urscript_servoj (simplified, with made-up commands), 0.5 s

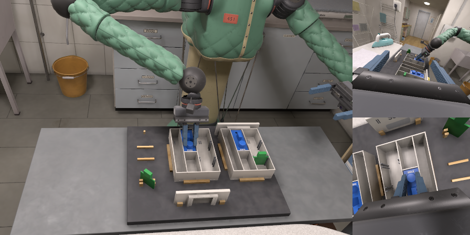R joints 107 62 -117 123 -118 63 71, 740 -309 86, 49 0 -87, -2 -100 -1, 22. L joints 49 40 -36 109 115 -47 140, 783 76 292, 17 -98 -7, -99 -17 1, 110. Torso joints 654. Camera 1407 -529 825, -72 17 -67, 13 98 11
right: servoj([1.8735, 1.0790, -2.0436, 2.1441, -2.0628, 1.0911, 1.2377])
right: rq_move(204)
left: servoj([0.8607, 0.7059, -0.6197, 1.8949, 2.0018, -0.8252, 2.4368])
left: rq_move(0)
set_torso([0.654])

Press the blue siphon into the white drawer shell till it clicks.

right: servoj([1.8718, 1.0806, -2.0431, 2.1469, -2.0679, 1.0915, 1.2403])
right: rq_move(255)
left: servoj([0.8593, 0.7069, -0.6192, 1.8970, 2.0015, -0.8243, 2.4364])
set_torso([0.655])
